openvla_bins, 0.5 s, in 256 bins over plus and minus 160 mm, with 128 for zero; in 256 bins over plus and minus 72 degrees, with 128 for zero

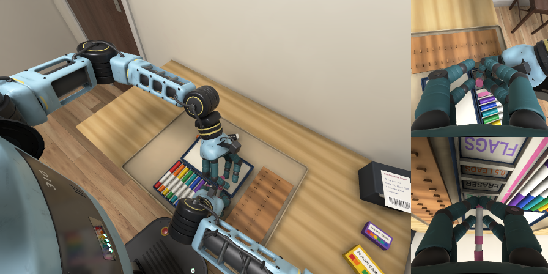R 31 190 597, 30 10 95, -86 -41 31, 0, tips 19 -8 130, 19 6 130, -19 12 131, -19 -13 132. L 56 115 529, 29 90 32, -79 42 -45, 13, tips 19 14 131, 19 -15 131, -19 -15 131, -19 15 131. Base. Camera 1431, -3 -56 -83

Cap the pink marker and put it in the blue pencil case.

128 128 128 128 128 128 0 128 128 128 128 128 128 128 128 128 128 128 128 129 123 122 128 128 128 39 128 127 128 128 129 128 128 128 128 128 128 128 128 128 128
